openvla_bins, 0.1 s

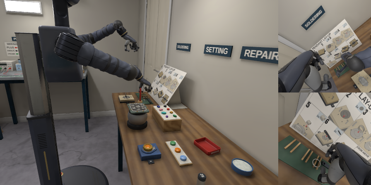R 50 5 1318, -4 95 31, 97 -4 25, 20, tips 17 22 107, 17 71 108, 7 44 74, -10 40 66, -22 39 59. L -59 -315 1272, -3 95 31, -99 2 -16, 19, tips 17 -23 106, 17 -70 107, 6 -43 74, -10 -40 66, -21 -39 60. Base. Camera 464, 3 -95 -31

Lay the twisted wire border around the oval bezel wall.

128 128 128 128 128 128 54 128 128 128 128 128 128 128 128 128 128 128 128 128 128 128 128 128 128 128 128 128 49 128 128 128 128 128 128 128 128 128 128 128 128 128 128 128 128 128 128
